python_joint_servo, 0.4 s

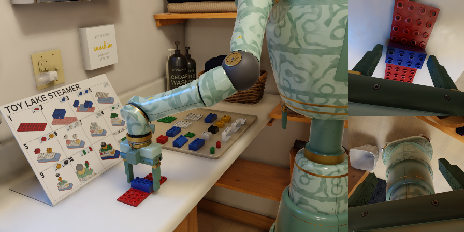R joints -1 2 -43 96 38 -114 80, 251 -35 15, 0 0 -100, 0 -100 0, 110. L joints -49 16 57 83 76 -83 -77, -90 596 25, 0 0 -100, -61 -80 0, 80. Torso joints 528. Base. Camera -943 589 522, 94 -10 -34, -12 -99 -5
right.servo_j([-0.014, 0.029, -0.743, 1.672, 0.655, -1.991, 1.401])
right.gripper.move(0.110)
left.servo_j([-0.856, 0.272, 1.001, 1.449, 1.319, -1.444, -1.337])
left.gripper.move(0.080)
torso.move(0.528)
base.move(0.000, 0.000, 0.000)

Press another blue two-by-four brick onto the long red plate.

right.servo_j([-0.013, 0.030, -0.744, 1.668, 0.654, -1.987, 1.399])
left.servo_j([-0.903, 0.233, 1.014, 1.642, 1.347, -1.547, -1.061])
